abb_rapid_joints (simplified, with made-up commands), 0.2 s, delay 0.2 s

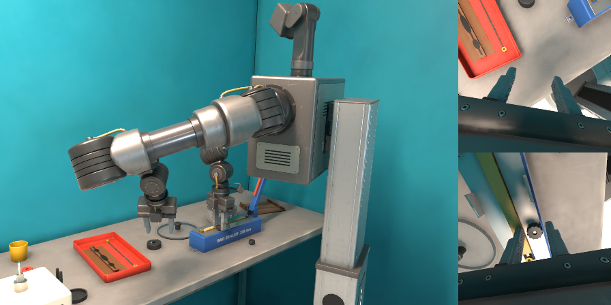R joints 73 19 -112 113 -71 -26 115, 368 -139 84, 0 0 -100, -93 37 0, 36. L joints 67 48 -93 127 -54 -27 -88, 414 177 169, 20 -39 -90, -89 -46 1, 59. Torso joints 839. Base. Camera -288 1141 656, 43 -88 -20, -89 -45 4
T_ROB_R: MoveAbsJ [72.7,19.0,-111.6,113.1,-70.8,-25.6,114.7], v10, fine, tool0;
T_ROB_R: g_MoveTo 35.5;
T_ROB_L: MoveAbsJ [67.3,48.4,-92.6,126.6,-54.2,-27.2,-88.0], v10, fine, tool0;
T_ROB_L: g_MoveTo 59.5;
Set_torso [838.6];
Set_base [0.0,0.0,0.0];

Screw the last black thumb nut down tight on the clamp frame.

T_ROB_R: MoveAbsJ [77.4,18.3,-114.7,117.5,-69.6,-23.9,114.8], v100, fine, tool0;
T_ROB_L: MoveAbsJ [67.2,48.4,-92.6,126.6,-54.1,-27.3,-88.1], v10, fine, tool0;
